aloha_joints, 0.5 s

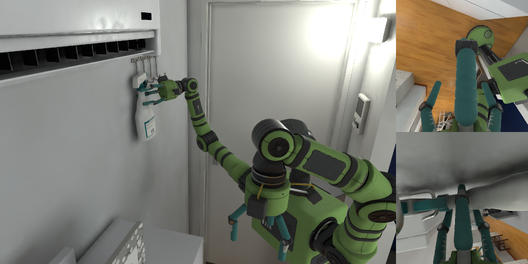R joints 146 77 -70 74 -86 81 -119, 412 -521 432, 99 13 -9, -3 -40 -91, 50. L joints 162 21 -138 61 -30 115 -155, 405 212 284, 0 0 -100, 0 -100 0, 102. Torso joints 811. Camera 747 557 707, -45 -82 -36, -88 48 1
[2.832, 0.359, -2.412, 1.070, -0.523, 2.009, -2.710, 1.00, 2.557, 1.346, -1.229, 1.289, -1.502, 1.413, -2.083, 0.49, 0.811]

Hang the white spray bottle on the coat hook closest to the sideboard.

[2.836, 0.365, -2.413, 1.077, -0.524, 2.007, -2.710, 1.00, 2.569, 1.344, -1.229, 1.284, -1.514, 1.510, -2.157, 0.40, 0.811]
